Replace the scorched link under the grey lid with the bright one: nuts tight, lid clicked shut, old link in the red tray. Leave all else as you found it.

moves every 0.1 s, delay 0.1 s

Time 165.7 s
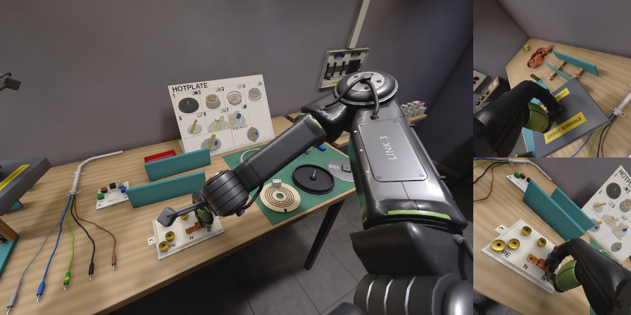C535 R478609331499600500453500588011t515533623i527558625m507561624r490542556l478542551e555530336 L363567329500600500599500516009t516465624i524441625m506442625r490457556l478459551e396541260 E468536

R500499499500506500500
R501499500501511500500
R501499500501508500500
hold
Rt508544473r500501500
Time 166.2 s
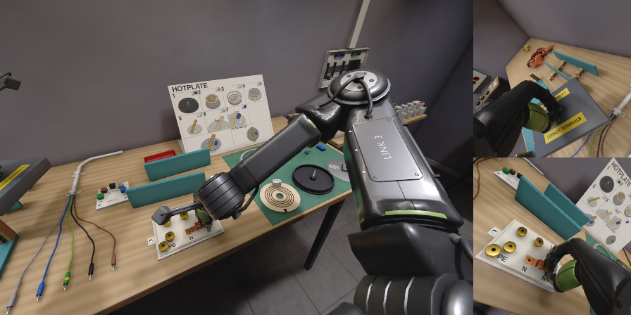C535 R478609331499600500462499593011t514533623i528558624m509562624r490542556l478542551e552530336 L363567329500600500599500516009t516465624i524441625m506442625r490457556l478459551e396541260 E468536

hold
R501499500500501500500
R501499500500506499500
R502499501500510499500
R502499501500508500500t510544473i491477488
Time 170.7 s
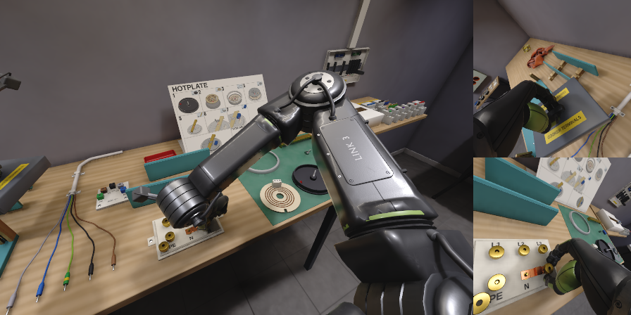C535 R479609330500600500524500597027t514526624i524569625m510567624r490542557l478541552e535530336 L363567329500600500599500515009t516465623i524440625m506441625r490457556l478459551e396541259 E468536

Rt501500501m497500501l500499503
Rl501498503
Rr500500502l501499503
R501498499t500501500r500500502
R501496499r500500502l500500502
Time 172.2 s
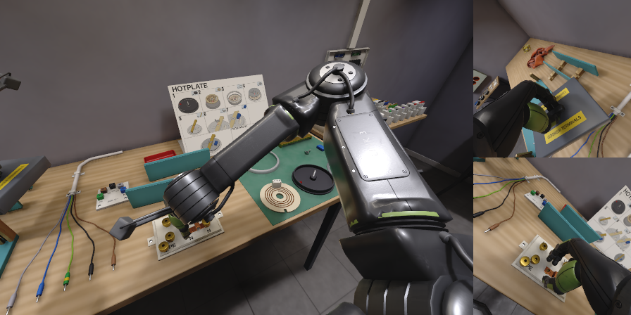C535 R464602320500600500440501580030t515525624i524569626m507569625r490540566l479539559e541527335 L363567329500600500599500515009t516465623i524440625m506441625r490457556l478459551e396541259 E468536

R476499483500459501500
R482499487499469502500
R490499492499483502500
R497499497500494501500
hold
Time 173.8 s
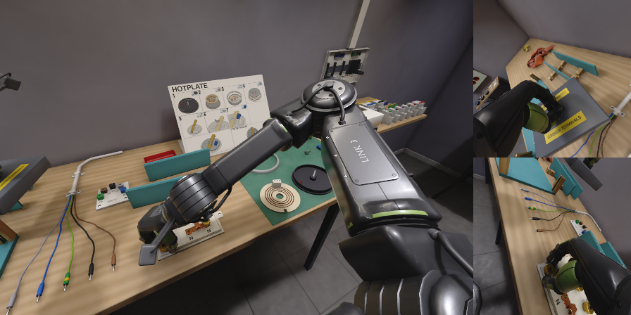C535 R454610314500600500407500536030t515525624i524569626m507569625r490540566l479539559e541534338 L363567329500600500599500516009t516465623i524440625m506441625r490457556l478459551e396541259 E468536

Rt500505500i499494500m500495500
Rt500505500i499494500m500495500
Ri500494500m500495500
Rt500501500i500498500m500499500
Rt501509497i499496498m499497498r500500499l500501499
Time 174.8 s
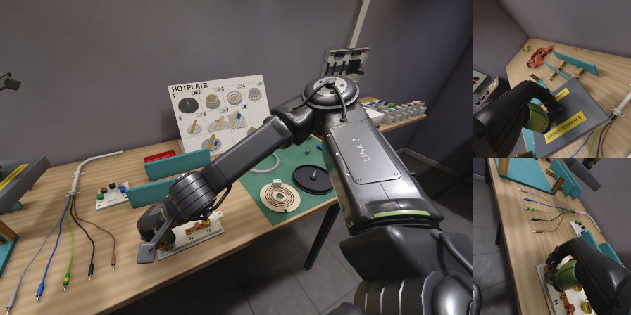C535 R454608314500600500407500536015t515532624i523562626m506562625r490540563l479539556e541533337 L363568329500600500599500516009t516465623i524440625m506441625r490457556l478459551e396541259 E468536

R506484504r500500497l500500498
R515490513500502500500t501517495i499490497m500492497r500500497l500501498
R524495521500503500500t500514496i499492498m500494498l500501498
R527499523500503500500r500501498l500501498
R524501520500503500500i498492497l500501498
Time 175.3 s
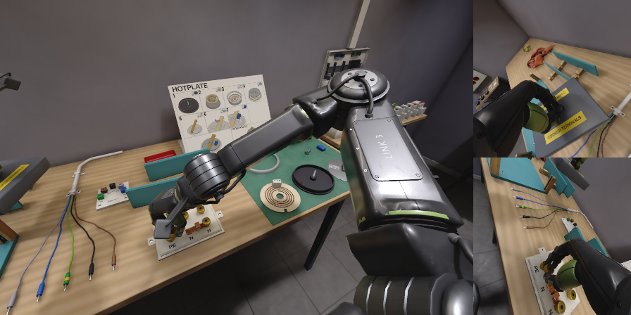C535 R462602320500600500408500538015t515532624i524561626m506562625r491540559l479540553e551529336 L363567329500600500599500516009t516465624i524441625m506442625r490457556l478459551e396541259 E468536

R515506512r500501498
R507511504
R502508500
Rm500493497r499502499l500501499
R500499499
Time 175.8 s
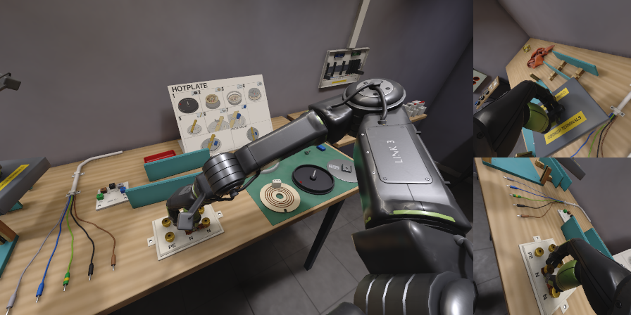C535 R467606325500600500408500540015t515531624i523561625m506562625r491541557l478541551e560533336 L363567329500600500599500516009t516465624i524441625m506442624r490457556l478459551e396541259 E468536

hold
hold
R500501498
R500502498
R500503498
R500504499
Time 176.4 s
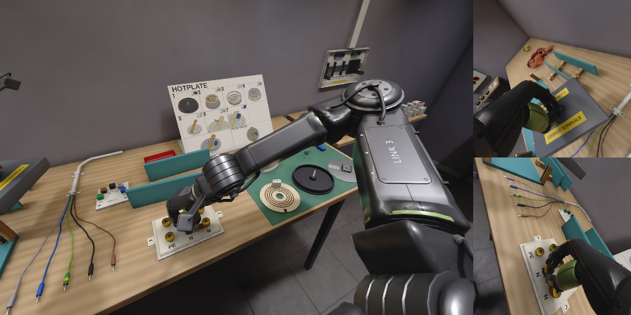C535 R467607325500600500408500540015t515531624i523561625m506562625r490542556l478542551e560534336 L363567329500600500599500516009t516465624i524441625m506442624r490457556l478459551e396541259 E468536

R500504499
R500503499500503500500
R500501499500518500500e486499502
R500501499500533499500t502517495i499492498m500493497r500501500
R499501499500541499500t502519493i499491497m500492496
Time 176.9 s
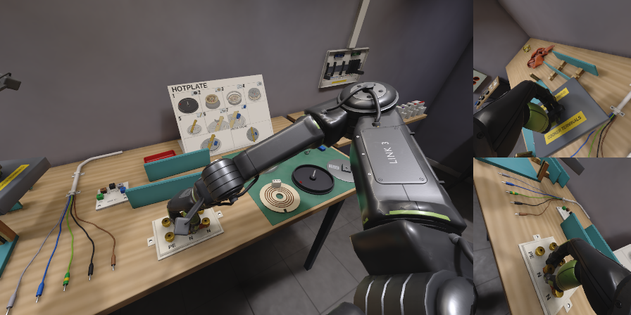C535 R467608325499600500413500550015t514531624i523561625m506562625r490542556l478542551e557534337 L363567329500600500599500516009t516465624i524441625m506442624r490457556l478459551e396541259 E468536

R499501499500543500500t503521493i498490497m499490496
R500500499500543500500e454497500
R500500499500540499500i498491497
R500500499501526499500m500490496
hold
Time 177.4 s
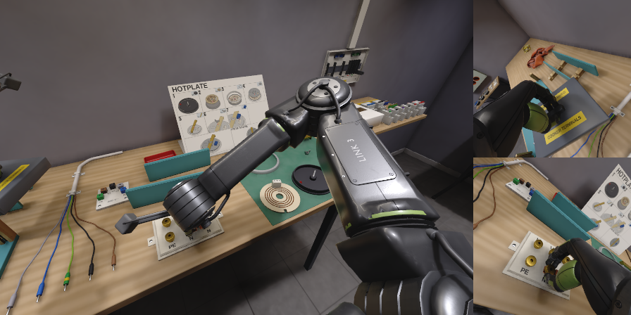C535 R467608325499600499470500596015t514531624i523560625m505562625r490543556l478542551e536533337 L363568329500600500599500515009t516465624i524441625m506442624r490457556l478459551e396541260 E468536

Lt499482493i499507498m499510495
hold
R501500499t502516495i499494498m500492497
R501499500t501506498i500498499m500497499
R502498500t500499500i500501500m500501500
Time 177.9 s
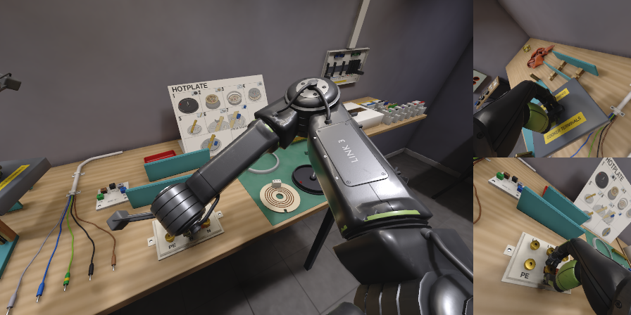C535 R467608325500600500479500598015t514531624i524559625m506562625r490543556l478542551e533533337 L363568329500600500599500515009t515465624i524441625m505442625r490457556l478459551e396541259 E468536

Rt500497500i500503500m500503500
Rt500496500i499505500m500505500
R501495499t500494500i499508500m500507500r500498503l500498504
R501492499t501496500i500507500m500504500r500499503l500499503
R501490499t501498500i500504500r500498507l501498506
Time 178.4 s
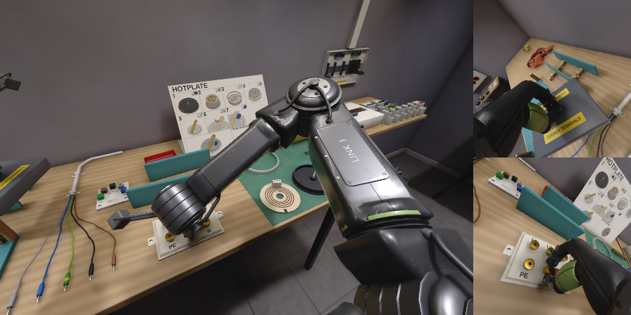C535 R467608325500600500479500598025t514526624i523565625m506567625r490543557l478541551e534533337 L363568329500600500599500516009t515465624i524441625m505442625r490457556l478459551e396541259 E468536

R500491499r500500504l501499503
R500494499r500499503l500500502
Rr500500502l500500502
Rr500500502
R501499500r500500502
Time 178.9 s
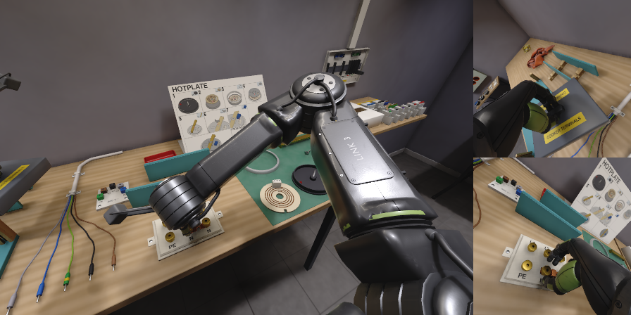C535 R467605325500600500479500598030t515524624i523569625m506569625r490541563l478540557e535531337 L363568329500600500599500516009t515465624i524441625m505442625r490457556l478459551e396541259 E468536

R501499500500498500500t500506500i500495500m500495500r500499502l501499502
R501499499500488500500t500512500i500489500m500489500r500499502
R501499499500476500500t500512500i500489500m500489500
R501499499500470501500t500504499i500498500m500498500
R502499499500469501500t502517494i499492497m500492496r500500498l500501498
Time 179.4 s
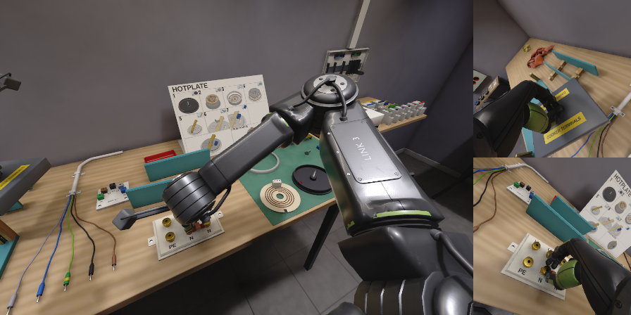C535 R467605325500600500457500590009t515535624i523559625m506559625r490540566l479539559e540532337 L363568329500600500599500515009t515465624i524441625m505442625r490457556l478459551e396541259 E468536

R502499499500469501500t501505498i500497499m500497499r500500499l500501500e535504499
R501499499500469500500t502518493i499490497m500490496r500500498l500501498
R501498499500469500500t503524488i498487495m499487494r500500497l500500497
R501499499500469500500t504528483i497484493m499486492l501500497
R501499499500469501500t499489504i500504502m500505503r500500502l500499502
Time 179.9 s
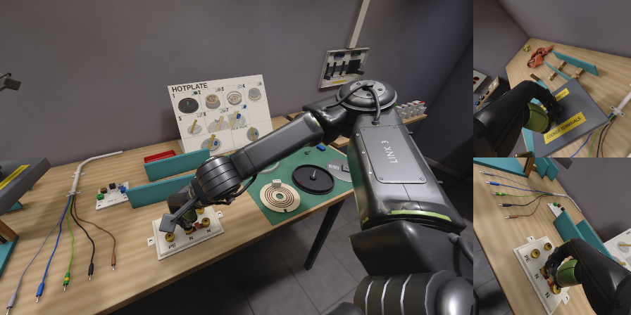C535 R467604325500600500414500552000t516548620i523554624m505551622r490540563l479539557e557534337 L363568329500600500599500516009t515465624i524441625m505442625r490457556l478459551e396541259 E468536

R501500499500471501500t499489504i500502501m501506504r500500502l500500502
R501504500500482500500t499489504i501503501m501507504r500500503l500500503e506500499
R500507499500496500500t499492503i501501501m501504502e498503501
R500506498500516499500e493514505
R501506497500532499500t500498501i500501501r500500501e486519508
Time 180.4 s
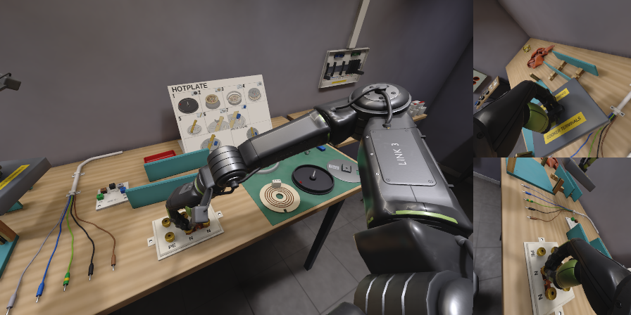C535 R467605325499600500403499525002t515538624i523555624m506555624r490540565l479539559e563535336 L363567329500600500599500516009t515465624i524441625m505442625r490457556l478459551e396541260 E468536

R501506498500542499500i500503501
R501506498499550499500m500501501
R500506498499556499500
R500506498500559498500i501505502e434499502
R500506498500562498500e432500497 Lt501482493i498508497
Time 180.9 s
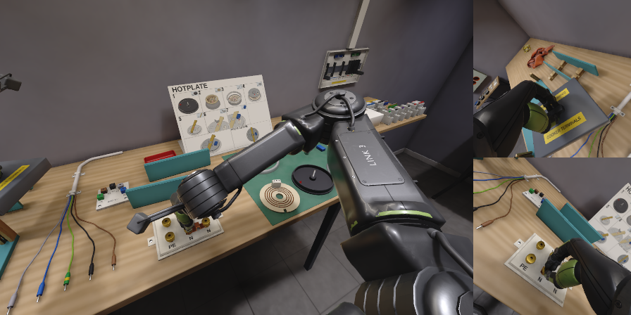C535 R467606325498600500455500589003t515537624i523554624m506556624r490540566l479539559e547539339 L363568329500600500599500516009t515465624i524441625m505442625r490457556l478459551e396541260 E468536

R500506498500562498500i502506502m500502502e435488488
R500506498500561498500i502507502e442474480
R500506498500561499500i502508503m501502502e452478479
R500505498500563500500i502509503e462497485
R500506499500562500500e475512494
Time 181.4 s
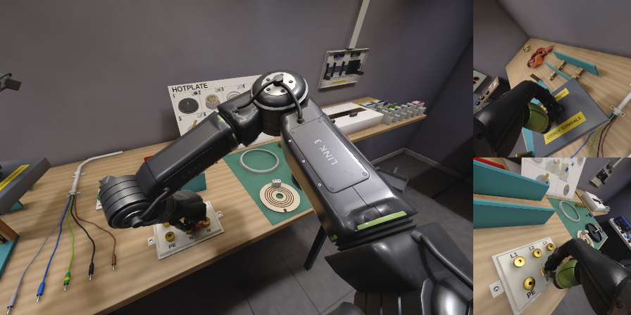C535 R466605326499600500561500579004t515537624i523555625m506557625r490540566l479539559e517530332 L363567330500600500599500516009t515465623i523441625m505442625r490457556l478459551e396541260 E468536

R500506500500562499500i502508502
R501507501500561499500
R501507501500561500500
R502507501501561500500m499499501
R502507500501561500500i501507502e515513510
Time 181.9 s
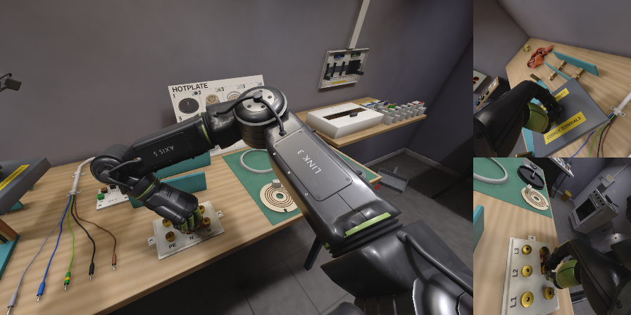C535 R466605326500600500598500479006t515537624i524557625m507558626r490540566l479539559e510536332 L363568330500600500599500515009t515465623i523441625m505442625r490457556l478459551e396541260 E468536

R502507500500561500500e523508511
R502507500500561500500e532508513
R502507500500561499500m500500501e541510514
R502506499500557499500
R502502499500536499500
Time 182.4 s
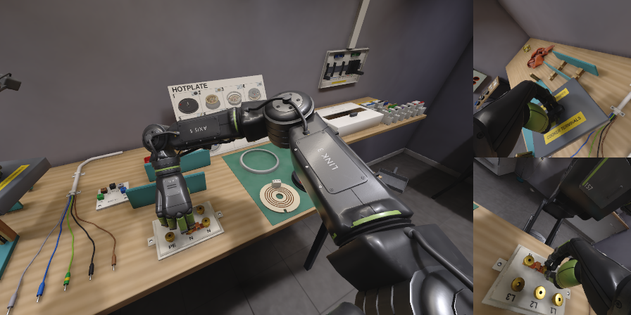C535 R467606326500600500525500403005t515537624i524557625m506556625r490540566l479539559e524540337 L363568329500600500599500515009t515465623i523441625m505442625r490457556l478459551e396541260 E468536

R502498499m500501501
R501497498501503499500
R501498498501497500500i500497499m500501500
R501499498500475500500i499494498m500500499
R500499498500452500500e459500491
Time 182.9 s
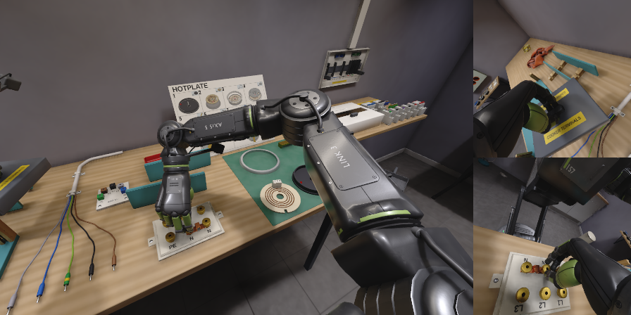C535 R467605326500600500509500400008t515537624i525561627m506557626r490540566l479539559e532539338 L363568329500600500599500516009t515465623i523441625m505442625r490457556l478459551e396541259 E468536

R499499498500441500500
R499498498500440500500
R500498498500440500500e469494487
R500498497501439500500
R501498498501439500500
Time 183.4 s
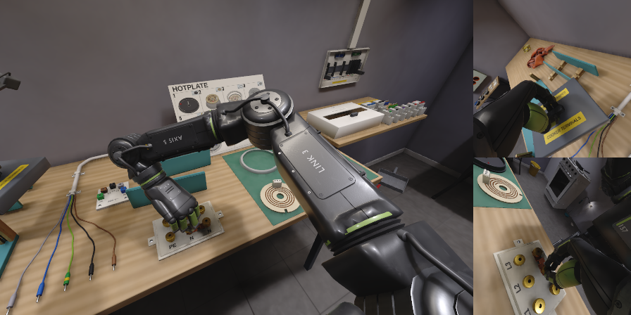C535 R467605326500600500592500460005t515537624i524557625m506557625r490540566l479539559e514538333 L363567329500600500599500516009t515465623i523441625m505442625r490457556l478459551e396541259 E468536

R501499498500439500500
R501499498500440500500e502487497
R501499498500440500500
R502499499500440500500
R502499499500440501500
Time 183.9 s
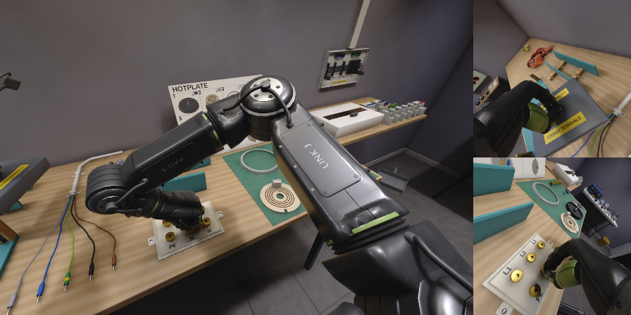C535 R467605325500600500575500566005t515537624i524557625m506557625r490540566l479539559e513531331 L363568329500600500599500515009t515465623i523441625m505442625r490457556l478459551e396541259 E468536

R502499499500441501500
R502499499500440500500
R502499499500440500500
R502499499500441501500
R503499500500442501500
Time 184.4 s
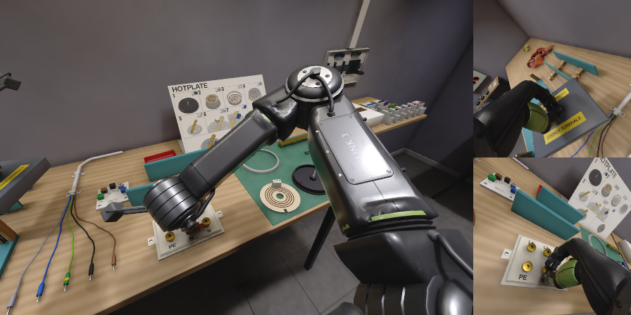C535 R467605325500600500474500597005t515537624i524557625m506557625r490540566l479539559e532528335 L363568329500600500599500515009t515465623i523441625m505442625r490457556l478459551e396541259 E468536

R503499500500445500500e559510501
R502499500500451501500
R500499501500458501500 Lt500482494i499509497m500509496
R500499501499463500500e521499495
R500499501499472500500
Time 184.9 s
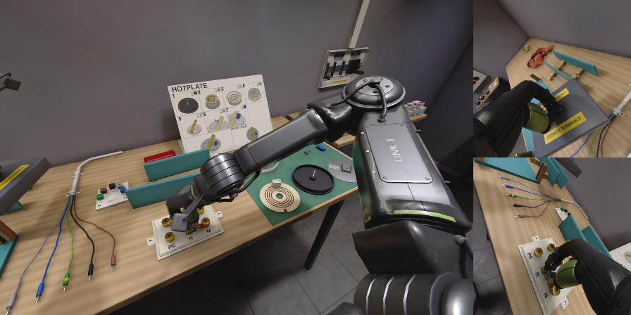C535 R467605325500600500408500539005t515537624i524557625m506557625r490540566l479539559e559532336 L363567329500600500599500516009t515465624i523441625m505442625r490457556l478459551e396541259 E468536

R500498501500486501500
hold
R500499499
hold
R500502499
R500506499
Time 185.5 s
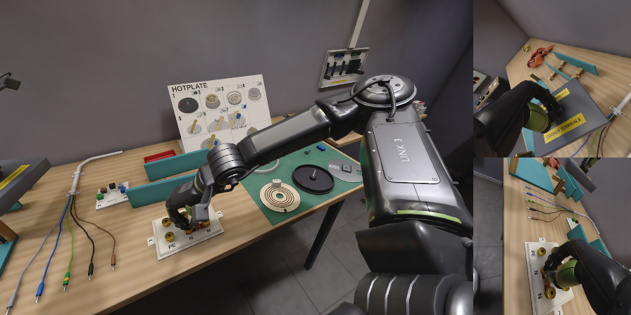C535 R468604325500600500402500521005t515537624i524557625m506557625r490540566l479539559e562531334 L363567329500600500599500515009t514465624i524441625m506441625r490457556l478459551e396541259 E468536

R500508498500509500500e497511505
R501506498500525499500e492519508
R502506498500538499500
R501506499499546499500i500502501m500501501
R501506498499553499500
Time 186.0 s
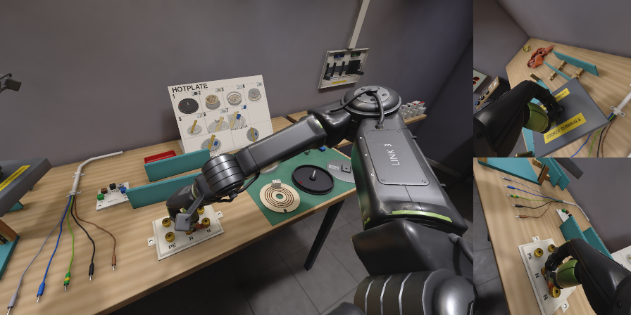C535 R467606325499600500413499550004t515537624i524555624m506556625r490540566l479539559e559537337 L363568329500600500599500516009t514465624i524441625m506441625r490457556l478459551e396541260 E468536

R501506498499558498500i500503502m501502501e438497503
R501506498500561498500e432498498
R501506498500562498500i501504502m501503502e436505495
R501506498499561498500i501505502e441494487
R501506498499561498500i501506502e448480480
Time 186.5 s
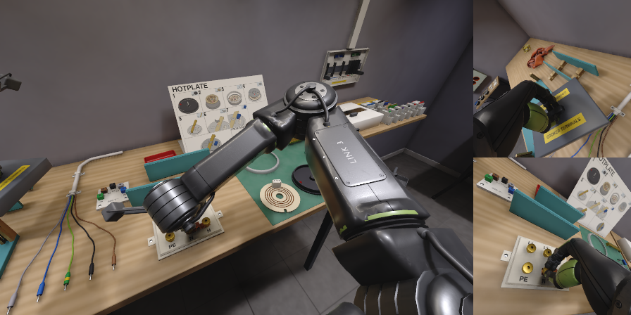C535 R466606326499600501499499600004t515537624i523554625m507556625r490540566l479539559e530535338 L363568329500600500599500516009t514465624i524441625m506441625r490457556l478459551e396541260 E468536

R501506499500561499500i501506502e458491483
R501506499500561499500i501507501e470509491
R501506499499561500500i502507501m500501501e480518498
R501506499499561500500e488519501
R501506499499562500500e495518503
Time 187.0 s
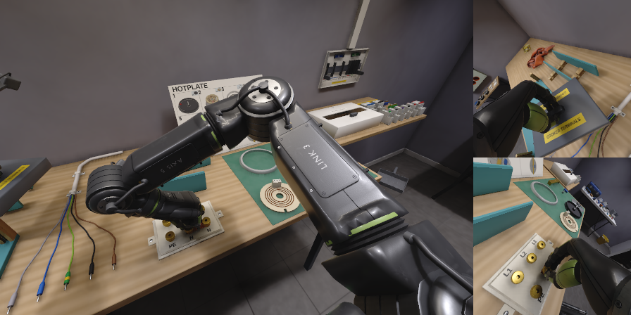C535 R466605326500600501589499545005t515537624i523556625m507557625r490540566l479539559e511533331 L363568329500600500599500516009t514465624i524441625m506441625r490457556l478459551e396541260 E468536

R502506500499562500500i501505502m499500502
R502506500500561500500
R501506499500561500500
R501507499500561501500 Lt502481493m500510495
R502507500500561501500
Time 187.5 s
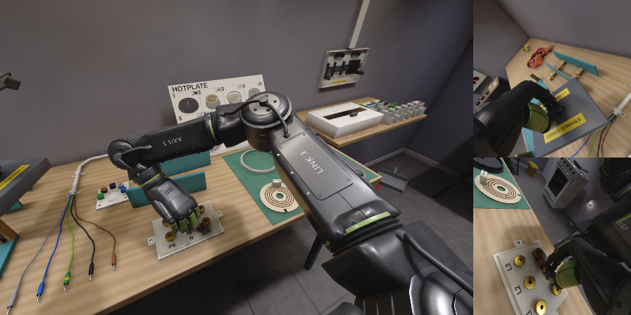C535 R467605326501600501579499439005t515537624i524557625m506556625r490540566l479539559e515539334 L363567329500600500599500516009t514465624i524441625m506441625r490457556l478459551e396541260 E468536

R502507500500561500500i501504501m500503501e543500511
R501504499500549500500e537496507
R500499499500524500500e520498503
R500497499500507500500i501504502
Ri500500501m500502501
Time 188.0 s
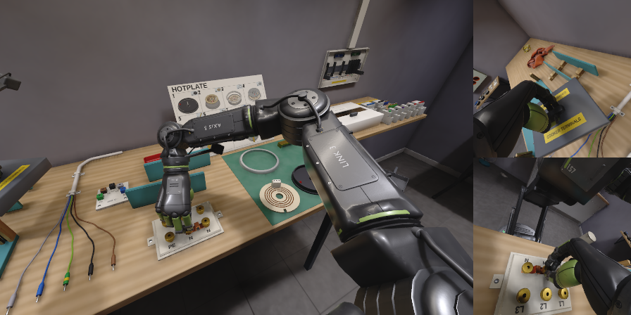C535 R467606326500600500504500400006t515537624i524559626m506557626r490540566l479539559e532539338 L363567329500600500599500516009t515465624i524441625m506441625r490457556l478459551e396541259 E468536

R500498498500487500500i499497499
R500498498500463501500i499496498m500499499
R499499499500446501500
R499499499501440500500
R499498498501439500500e464496487
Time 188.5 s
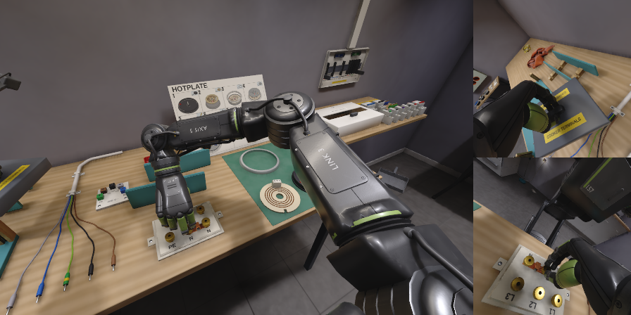C535 R467605326500600500547500412006t515537624i524557625m506558626r490540566l479539559e522540336 L363567329500600500599500515009t515465624i524441625m506441625r490457556l478459551e396541259 E468536

R500498497500439500500
R501498498500440500500e480489489
R501499498500440500500e487478488
R501499498501440500500
R502499498500440500500e505480495
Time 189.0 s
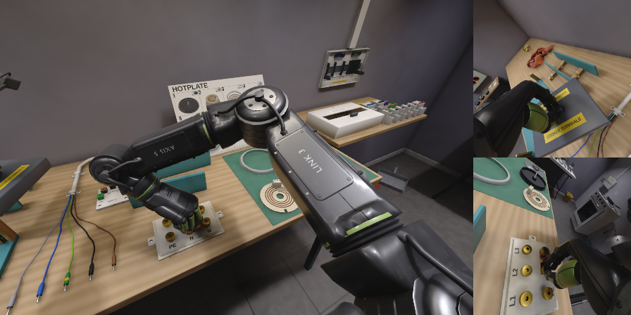C535 R467605325500600500600500505005t515537624i524557625m506557625r490540566l479539559e510534330 L363568329500600500599500515009t515465624i524441625m506441625r490457556l478459551e396541259 E468536

R502499499500440500500
R502499499500440500500
R502499499500440501500
R502499499499440501500
R502499499500440500500
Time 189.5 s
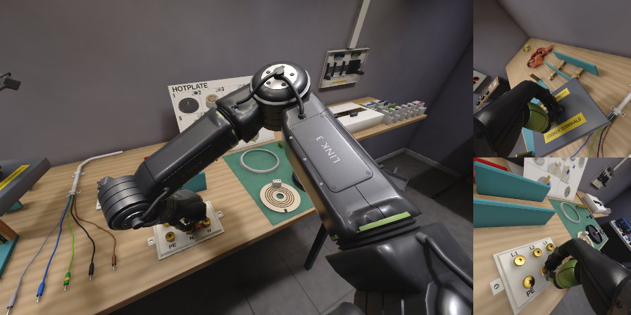C535 R467605325500600500540500592006t515537624i524557625m506557625r490540566l479539559e519526331 L363567329500600500599500516009t515465624i524441625m506441625r490457556l478459551e396541259 E468536

R502499499500441500500
R502499499500441501500
R502499500500441501500
R502499500500445501500
R502499501500455501500e540506496
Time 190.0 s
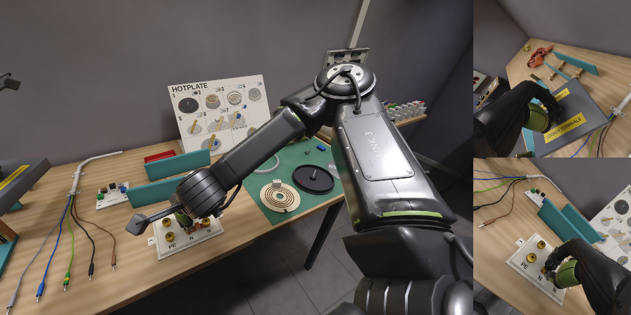C535 R467605324500600500436500577006t515537624i524557625m506557625r490540566l479539559e548528336 L363567329500600500599500516009t515465624i524441625m506441625r490457556l478459551e396541259 E468536

R501499501499461501500
R500500501499467500500
R500503501500481501500
R500507500500497501500
R500507498500517500500e497520508
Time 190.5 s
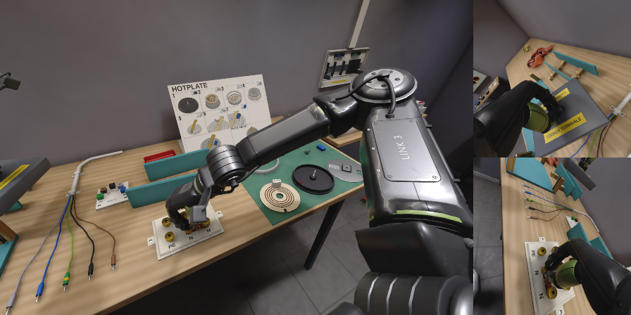C535 R468605325500600500402500522005t515537624i524557625m506557625r490540566l479539559e561529334 L363567329500600500599500516009t515465624i524441625m506441625r490457556l478459551e396541259 E468536

R501506498500532498500i500501501e490529512
R502506499500542499500t500502500i500502501e477522511
R501506499500550499500t501509497i499499500m500497499r500501498l500500499
R501506499499556499500t499500500i500502501m500500501r500501500l500500501
R501506499499560498500t500499500e434495500
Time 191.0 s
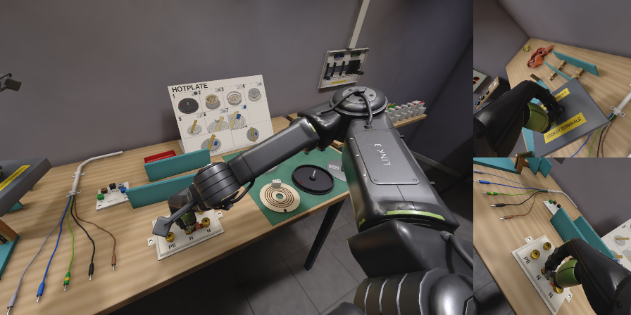C535 R467606325499600500430499571002t515538624i523555624m506556624r490540566l479539559e552537338 L363568329500600500599500516009t515465624i524441625m506441625r490457556l478459551e396541260 E468536

R501506499500562498500t500497501i501503501r500500501l500500501e432495495
R501506499500562498500i501504502m501503502e437496490
R501506498500561498500i501505502e443487483 Lt503481492i498508497
R501505498500562499500e451484480
R501506498500562499500t500501500i501506502e463499486
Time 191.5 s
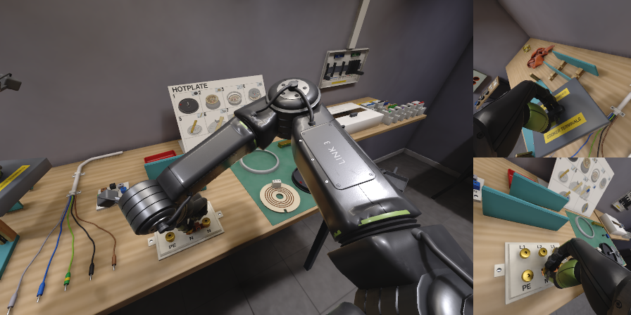C535 R466606326499600500531500595003t515536625i523554625m506555625r490541566l478539560e521532334 L363568329500600500599500516009t515465624i524441625m506441625r490457556l478459551e396541260 E468536

R501506499499562499500i501506502m500503502e475513494
R501506500499562499500
R502506500500561500500 Lt501482494
R502506499500561500500i501505502
R502507499500562500500i501505501
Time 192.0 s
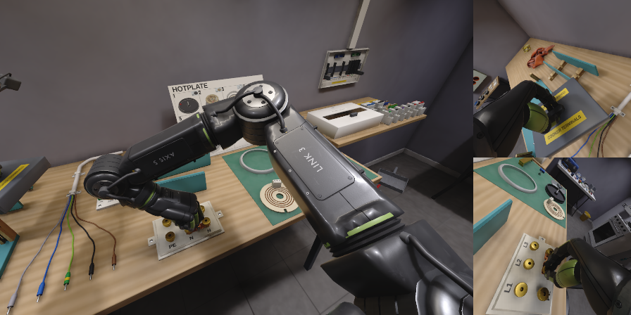C535 R466606326500600501599500513004t515537625i523556625m506557625r490541566l478539560e510534331 L363568329500600500599500516009t516465623i523440625m506442625r490457556l478459551e396541260 E468536

R502507499500561499500i501505501
R502507499500561500500e521509511
R501507499500562500500i501505502m500502501
R501507499500562500500
R501506498500557500500e544508512
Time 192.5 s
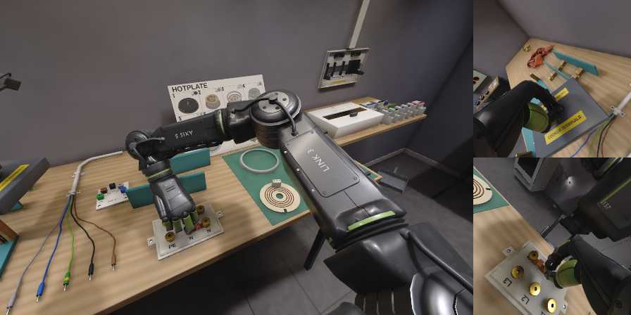C535 R467606326500600501555500416004t515537625i524557625m506556625r490541566l478539560e520538336 L363567329500600500599500516009t516465624i523441625m506442625r490457556l478459551e396541260 E468536

R501502498500536500500
R500498498500514500500
R500497498i501505501
Rm500499500
Ri499498499m500499499
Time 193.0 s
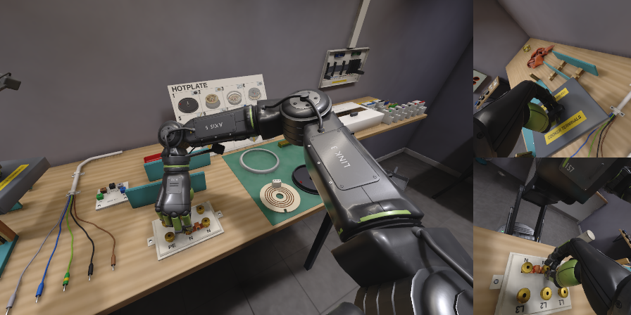C535 R467605326500600500503500400007t515537625i525561627m506558626r490541566l478539560e533539338 L363568329500600500599500515009t516465624i523441625m506442625r490457556l478459551e396541259 E468536

Ri499496499
Ri499496499
Lt500482493i499509497
hold
hold
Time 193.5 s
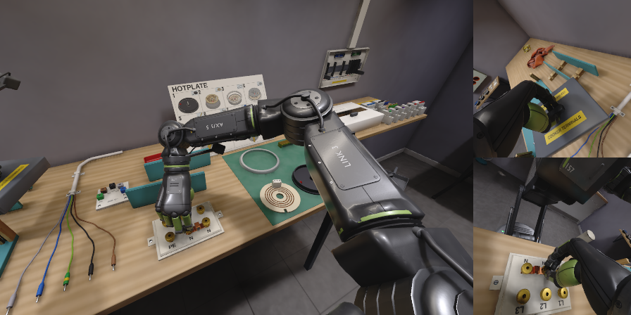C535 R467605326500600500504500400005t515537625i524557626m506557625r490541566l478539560e533539338 L363567329500600500599500516009t516465624i523441625m506442625r490457556l478459551e396541259 E468536

hold
R500499500500476500500
R500499500500451500500
R499500498500440500500
R499499497500439500500e460499488
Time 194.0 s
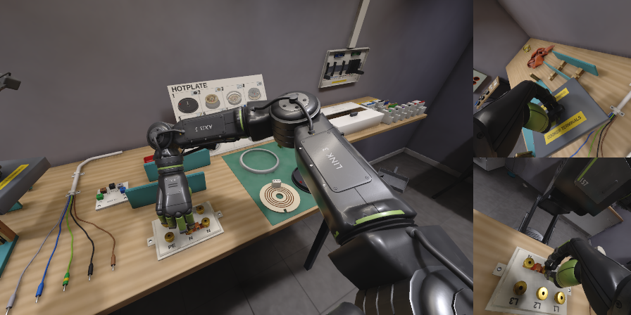C535 R467605326500600500537500407005t515537625i524557626m506557625r490541566l478539560e525540337 L363567329500600500599500515009t516465624i523441625m506442625r490457556l478459551e396541259 E468536

R499498497500438500500
R500498498500439500500e476490488
R501499498500439500500e483480487
R501499498501439500500
R501498498501440500500e500482494
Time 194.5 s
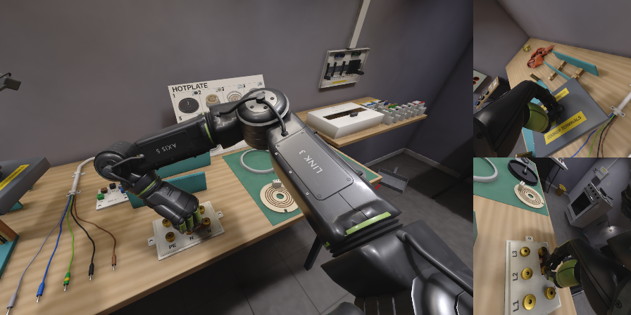C535 R467605326500600500600500493005t515537625i524557626m506557625r490541566l478539560e511535331 L363568329500600500599500516009t516465624i523441625m506442625r490457556l478459551e396541259 E468536

R501499498500440500500
R502499499500440500500
R502499499500440500500e524486504
R502499499500441500500
R502499499499440500500e544498512
